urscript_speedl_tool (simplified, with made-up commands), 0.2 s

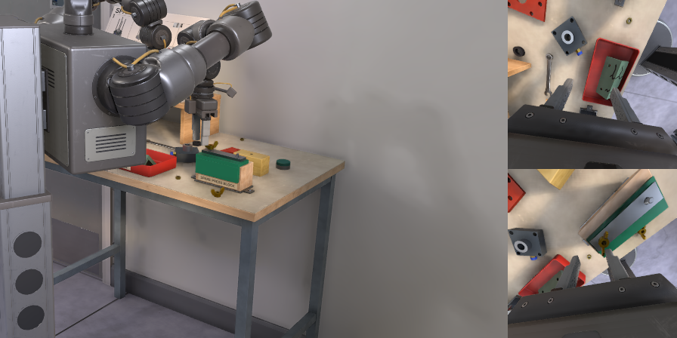R -116 527 1830, 1 100 -1, 48 -1 -88, 47. L -265 474 1959, 0 100 0, -51 0 -86, 70. Base. Camera 649, 2 32 95, 100 -7 0

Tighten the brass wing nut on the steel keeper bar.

right: speedl(in_tool([0.054, -0.079, 0.000, 0.00, 0.00, 0.00]), a=5)
right: rq_move(147)
left: speedl(in_tool([0.000, 0.000, 0.000, 0.00, 0.00, 0.00]), a=5)
left: rq_move(93)
set_base([0.000, 0.000, 0.00])
